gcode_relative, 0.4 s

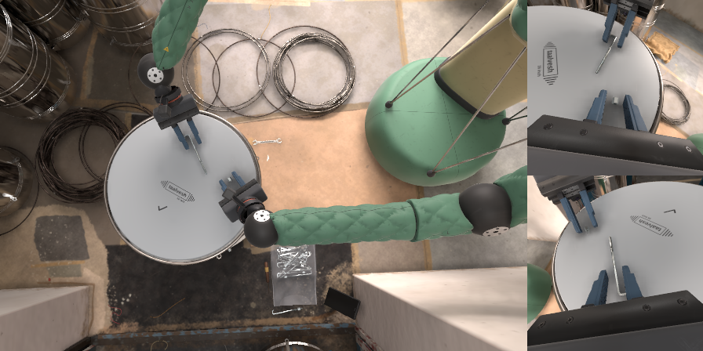R 779 -536 581, 30 71 -64, 92 -38 0, 26. L 787 -385 581, -17 -75 -64, -98 22 0, 30. Camera 827 -228 1534, -12 -10 -99, -68 74 1

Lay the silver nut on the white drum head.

T1 G91 G1 X-0.1 Y-2.9 Z19.0
T2 G91 G1 X1.1 Y2.1 Z19.1
